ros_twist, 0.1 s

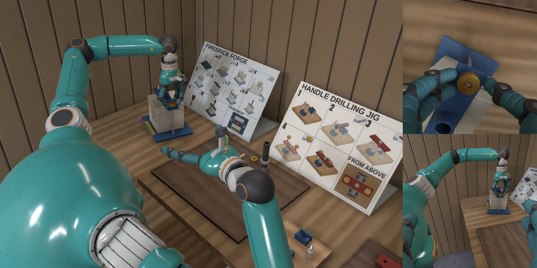R 301 -92 363, 1 99 -14, 100 -2 -1, 126, tips 0 -75 146, 12 74 147, -12 74 147. L 498 413 160, 1 0 -100, -96 -28 -1, 32, tips 0 25 145, 12 -24 146, -12 -24 147. Base. Camera -75 -728 895, 43 70 -57, 85 -53 0

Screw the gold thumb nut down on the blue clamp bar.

right_twist: {linear: {x: 0.000, y: 0.000, z: 0.000}, angular: {x: 0.00, y: 0.00, z: 0.00}}
right_gripper: {position: 0.126}
right_thumb: {thumb_x: 0.000, thumb_y: 0.000, thumb_z: 0.000}
right_index: {index_x: 0.000, index_y: 0.000, index_z: 0.000}
right_middle: {middle_x: 0.000, middle_y: 0.000, middle_z: 0.000}
left_twist: {linear: {x: -0.005, y: 0.000, z: 0.008}, angular: {x: -0.08, y: 0.01, z: 1.96}}
left_gripper: {position: 0.032}
left_thumb: {thumb_x: 0.000, thumb_y: 0.000, thumb_z: 0.000}
left_index: {index_x: 0.000, index_y: 0.000, index_z: 0.000}
left_middle: {middle_x: 0.000, middle_y: 0.000, middle_z: 0.000}
cmd_vel: {linear: {x: 0.000, y: 0.000}, angular: {z: 0.00}}
